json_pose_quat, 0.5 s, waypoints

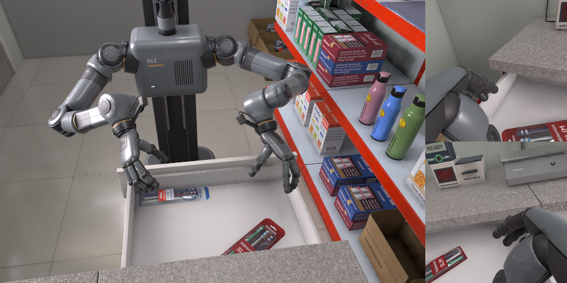R 633 -57 205, 24 67 -70, 94 -33 0, 85, tips 17 -4 124, 28 97 125, 6 97 124, -17 97 121. L 672 254 167, 41 -27 -87, -69 -72 -10, 96, tips 17 11 122, 29 -105 124, 6 -105 125, -18 -105 121. Camera 1273 8 863, -75 10 -66, 13 99 0
{"right": {"position": [0.633, -0.057, 0.205], "rotation": [0.221, -0.753, -0.534, -0.314], "gripper": 0.085, "thumb": [0.017, -0.004, 0.124], "index": [0.028, 0.097, 0.125], "middle": [0.006, 0.097, 0.124], "ring": [-0.017, 0.097, 0.121]}, "left": {"position": [0.672, 0.254, 0.167], "rotation": [0.049, 0.892, -0.373, 0.250], "gripper": 0.096, "thumb": [0.017, 0.011, 0.122], "index": [0.029, -0.105, 0.124], "middle": [0.006, -0.105, 0.125], "ring": [-0.018, -0.105, 0.121]}}

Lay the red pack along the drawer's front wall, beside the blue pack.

{"right": {"position": [0.632, -0.057, 0.206], "rotation": [0.221, -0.752, -0.535, -0.314], "thumb": [0.017, -0.004, 0.123]}, "left": {"position": [0.768, 0.203, 0.054], "rotation": [0.020, 0.893, -0.442, 0.085], "thumb": [0.017, 0.012, 0.123]}}
